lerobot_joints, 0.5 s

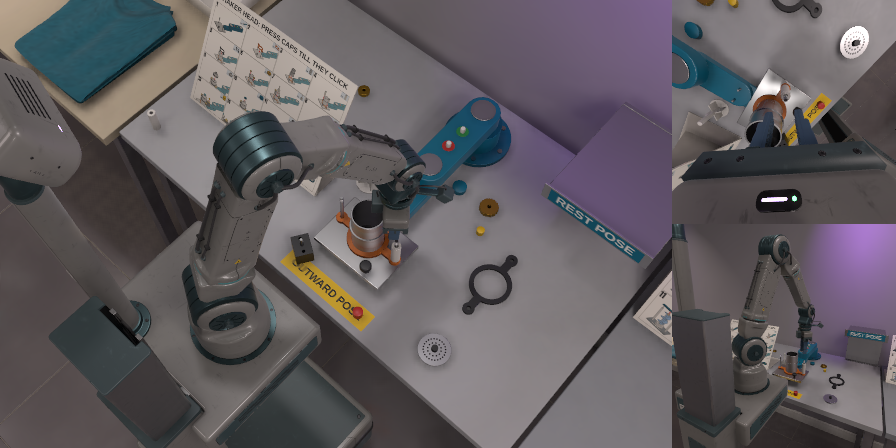R joints 30 12 14 130 -5 39 37, 403 -107 203, 0 0 -100, -77 -64 0, 30. Torso joints 562. Base. Camera -160 -522 1555, 32 33 -89, 68 -73 -3
{"j1.pos": 29.9, "j2.pos": 11.8, "j3.pos": 13.7, "j4.pos": 130.1, "j5.pos": -4.5, "j6.pos": 38.6, "j7.pos": 37.2, "grip.pos": 27, "t1.pos": 562.4, "forward.pos": 0.0, "left.pos": 0.0, "turn_left.pos": 0.0}

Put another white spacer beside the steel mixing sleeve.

{"j1.pos": 20.9, "j2.pos": 2.1, "j3.pos": 20.1, "j4.pos": 132.0, "j5.pos": -1.2, "j6.pos": 46.1, "j7.pos": 50.1, "grip.pos": 38, "t1.pos": 562.4, "forward.pos": -0.2, "left.pos": 0.0, "turn_left.pos": 0.0}
